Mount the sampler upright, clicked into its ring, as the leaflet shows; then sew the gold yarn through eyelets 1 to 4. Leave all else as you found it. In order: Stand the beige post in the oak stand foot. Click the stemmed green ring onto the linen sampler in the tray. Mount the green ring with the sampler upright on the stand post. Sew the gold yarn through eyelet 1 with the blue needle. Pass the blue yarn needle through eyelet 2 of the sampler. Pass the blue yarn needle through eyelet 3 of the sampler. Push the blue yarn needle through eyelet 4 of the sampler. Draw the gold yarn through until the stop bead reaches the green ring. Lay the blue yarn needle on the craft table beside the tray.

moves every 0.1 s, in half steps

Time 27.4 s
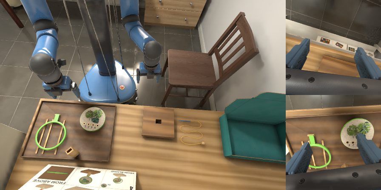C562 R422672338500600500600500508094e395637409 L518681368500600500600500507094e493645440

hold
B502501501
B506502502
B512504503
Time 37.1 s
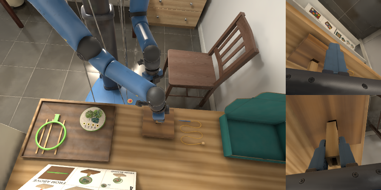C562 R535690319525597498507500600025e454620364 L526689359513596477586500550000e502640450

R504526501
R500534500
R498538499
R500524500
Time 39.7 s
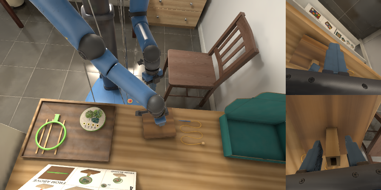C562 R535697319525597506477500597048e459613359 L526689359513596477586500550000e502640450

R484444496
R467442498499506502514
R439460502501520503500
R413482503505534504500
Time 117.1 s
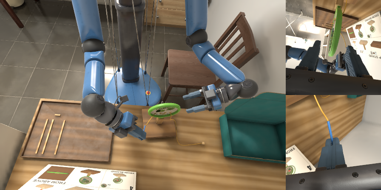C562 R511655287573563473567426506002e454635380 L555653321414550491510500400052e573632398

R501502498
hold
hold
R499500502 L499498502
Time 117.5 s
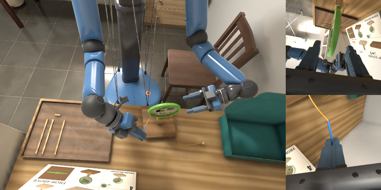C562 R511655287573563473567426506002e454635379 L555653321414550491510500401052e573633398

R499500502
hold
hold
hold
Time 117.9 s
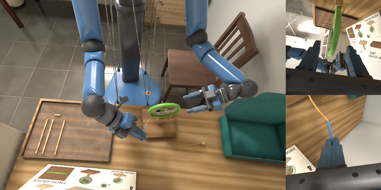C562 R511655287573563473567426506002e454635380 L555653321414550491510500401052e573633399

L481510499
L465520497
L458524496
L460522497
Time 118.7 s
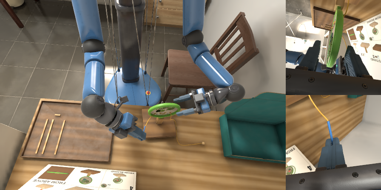C562 R510655287573563473567426506002e454635380 L546659320414550491510500401052e569634400

L500498500500502500460
L500498500500502500460
L500498500500500500460
L500500500500500500460
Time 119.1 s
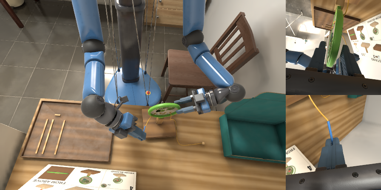C562 R510655287573563473567426506002e454635380 L546659320414550492509500400025e569634399

L499500502500500500467
hold
hold
hold
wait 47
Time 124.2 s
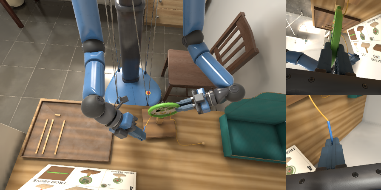C562 R510655287573563473567426506002e454635380 L546659320414550492509500400014e569634400

R496494500497502501500
R473468493495508502500
R448442486490516504500
R438430484487518506500
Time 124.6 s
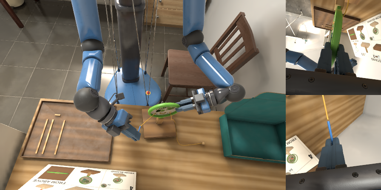C562 R503647285569563464569428505002e453636381 L546659320414550492509500400014e569634400

R436428483485518505500
R436428483485520505500
R436428483487520506500
R436428483487518506500
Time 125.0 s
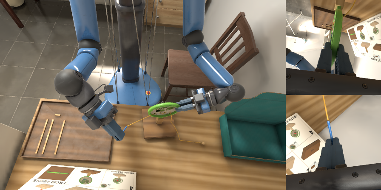C562 R489631281560561448572431502002e450636380 L546659320413549492510500400014e569634400

R436426483487518506500
R438426484487518506500 L500500500
R436426483485520505500
R436428483485520505500
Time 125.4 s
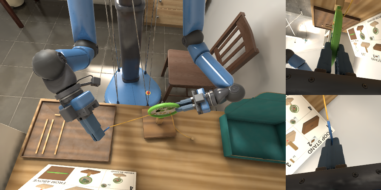C562 R474615277549557434575434498002e447634377 L546659320413549492509500400014e569634400

R435426485485518505500
R435426485487518506500
R435428485487520506500
R435426485485520505500
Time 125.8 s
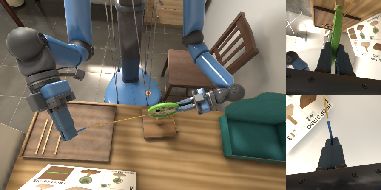C562 R460599273536551422577436494002e443630371 L545659320413549492510500400014e569634400

R435426485485520505500
R436428483488518504500
R439430484490516504500
R448442486492512503500
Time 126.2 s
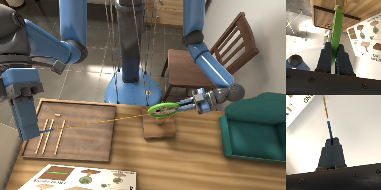C562 R446583270524545414578438490002e439625364 L546659320413549491510500400014e569634400

R460452486495506502500
R467460485496504500500
R470464484
R470466484
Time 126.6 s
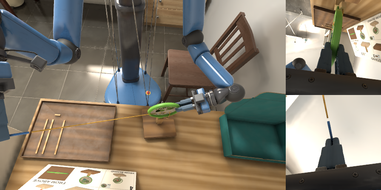C562 R440576267522543412578438489002e435619359 L545659320413549492510500400014e569634400

R471468486
R484478491
R494492498
hold
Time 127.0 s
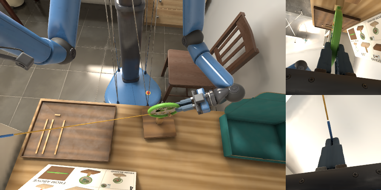C562 R436571264522543412578438489002e432615355 L546659320414550492509500400014e569634400

hold
hold
hold
hold
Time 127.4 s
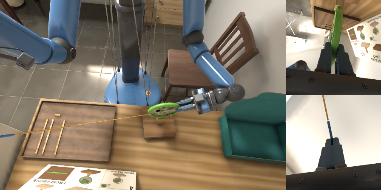C562 R436571264522543412578438489002e432615356 L546659320414550492509500400014e569634400

R499498502
hold
hold
hold
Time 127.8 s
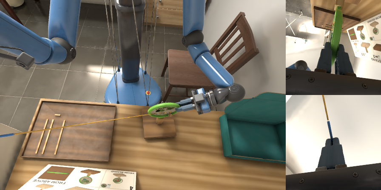C562 R436571265522543412578438489002e432615356 L546659320414550492509500400014e569634400

hold
hold
hold
hold
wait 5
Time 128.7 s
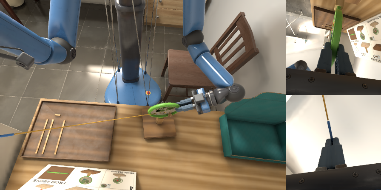C562 R436571265522543412578438489002e432615356 L546659320414550492509500400014e569634400

hold
hold
hold
hold
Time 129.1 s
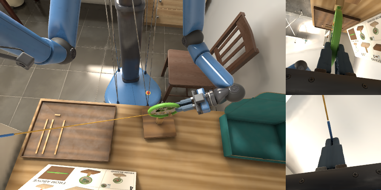C562 R436571265522543412578438489002e432615356 L546659320414550492509500400014e569634400

hold
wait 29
R515544510512504496500
R530588521527508491500
R538604524530510488500
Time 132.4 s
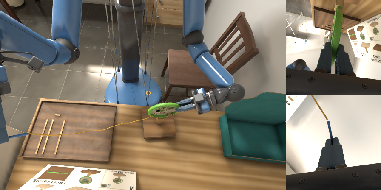C562 R438578266521548415576437484002e435619358 L546659320414550492509500400014e569634400

R540602524530510490500
R537602526532510491500
R535602527532510489500
R535602527530510488500
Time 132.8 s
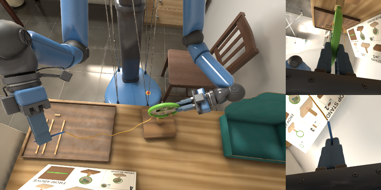C562 R448604272519568429568439460002e441626365 L546659320414550492509500400014e569634400

R537600526530510488500 L500498500500500500530
R537600526530510490500
R536600527531510493500
R536600527530510495500
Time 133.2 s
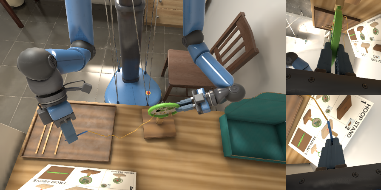C562 R456627278519581445560446441002e446631372 L546659320414550492509500400014e569634399

R536598527529510498500 L504498501
R535598527527510502500 L525486503
R533598526526512504500 L546474499498498499500
R535600527527512507500 L555484481498496495500
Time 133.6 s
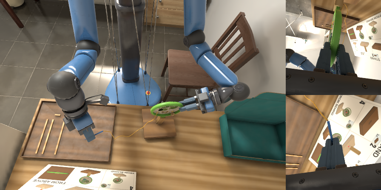C562 R463649284515591462555460426002e450634377 L551656320414550491510499400024e571633399

R536598527527510509500 L555502459496496490500
R535596527525510508500 L550518449497500486500
R533598526526512506500 L549524448503502482500
R533596526527512507500 L551524454506502479500
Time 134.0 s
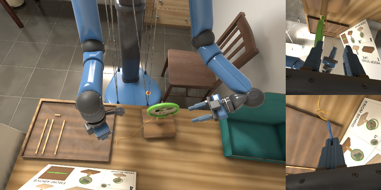C562 R471672290506598481550480416002e454634378 L562659310419558491510498401044e577625389

R533596526526510506500 L550522460506500479500
R535594527521510506500 L532512478503500486500
R535592527517508505500 L511504494
R532588523510504502500
